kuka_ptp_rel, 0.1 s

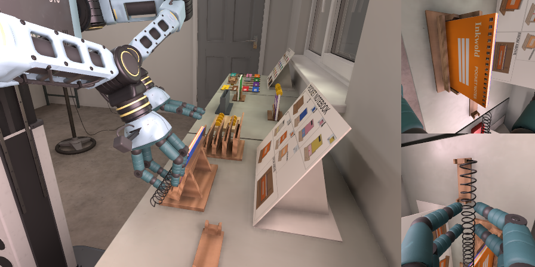R joints 87 45 -108 124 -129 72 88, 452 -126 158, 42 0 -91, -91 -1 -42, 15, tips 19 -15 130, 19 16 131, -19 16 131, -19 -15 131. L joints 100 25 -125 133 -137 76 121, 395 72 161, 56 1 -83, 83 0 56, 112, tips 18 95 112, 19 -92 115, -19 -93 114, -19 94 113. Torso joints 737. Base. Camera 603 -532 434, -20 90 -39, 97 23 1

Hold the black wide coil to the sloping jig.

R: PTP_REL {A1 0.12, A2 -1.22, A3 0.91, A4 -2.10, A5 3.93, A6 0.06, A7 -2.03}
R: GRIP(0.5)
